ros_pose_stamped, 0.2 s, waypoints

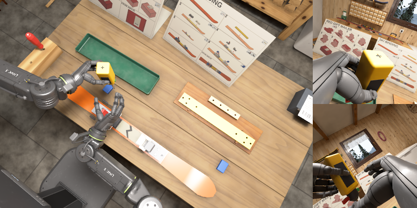R 531 -40 253, 74 67 0, 62 -70 36, 76, tips 13 -5 104, 17 83 105, 3 84 105, -10 83 103, -23 82 89. L 592 -3 296, 48 -70 -53, -82 -57 0, 36, tips 13 -15 104, 18 -63 105, 4 -64 105, -10 -64 102, -23 -60 92. Base. Camera 469 -286 972, 20 12 -97, 58 -81 2
right_pose: {position: {x: 0.5311, y: -0.0401, z: 0.2530}, orientation: {x: -0.603, y: -0.368, z: -0.696, w: 0.128}}
right_gripper: {position: 0.0756}
right_thumb: {thumb_x: 0.0126, thumb_y: -0.0050, thumb_z: 0.1044}
right_index: {index_x: 0.0172, index_y: 0.0828, index_z: 0.1053}
right_middle: {middle_x: 0.0030, middle_y: 0.0835, middle_z: 0.1048}
right_ring: {ring_x: -0.0104, ring_y: 0.0831, ring_z: 0.1026}
right_little: {little_x: -0.0228, little_y: 0.0825, little_z: 0.0886}
left_pose: {position: {x: 0.5920, y: -0.0032, z: 0.2959}, orientation: {x: 0.775, y: -0.406, z: 0.429, w: 0.226}}
left_gripper: {position: 0.0362}
left_thumb: {thumb_x: 0.0126, thumb_y: -0.0149, thumb_z: 0.1044}
left_index: {index_x: 0.0179, index_y: -0.0634, index_z: 0.1053}
left_middle: {middle_x: 0.0040, middle_y: -0.0640, middle_z: 0.1051}
left_ring: {ring_x: -0.0104, ring_y: -0.0642, ring_z: 0.1021}
left_little: {little_x: -0.0234, little_y: -0.0605, little_z: 0.0919}
base: {forward: 0.0000, left: 0.0000, turn_left: 0.000}

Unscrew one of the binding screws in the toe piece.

right_pose: {position: {x: 0.5305, y: -0.0395, z: 0.2538}, orientation: {x: -0.603, y: -0.368, z: -0.696, w: 0.129}}
right_gripper: {position: 0.0759}
right_thumb: {thumb_x: 0.0127, thumb_y: -0.0056, thumb_z: 0.1045}
right_ring: {ring_x: -0.0104, ring_y: 0.0829, ring_z: 0.1024}
right_little: {little_x: -0.0229, little_y: 0.0830, little_z: 0.0888}
left_pose: {position: {x: 0.5916, y: -0.0030, z: 0.2968}, orientation: {x: 0.775, y: -0.406, z: 0.428, w: 0.225}}
left_gripper: {position: 0.0211}
left_thumb: {thumb_x: 0.0164, thumb_y: -0.0470, thumb_z: 0.0934}
left_index: {index_x: 0.0170, index_y: -0.0435, index_z: 0.1002}
left_middle: {middle_x: 0.0042, middle_y: -0.0552, middle_z: 0.1030}
left_ring: {ring_x: -0.0106, ring_y: -0.0594, ring_z: 0.1013}
left_little: {little_x: -0.0234, little_y: -0.0603, little_z: 0.0919}
base: {forward: 0.0000, left: -0.0013, turn_left: 0.000}
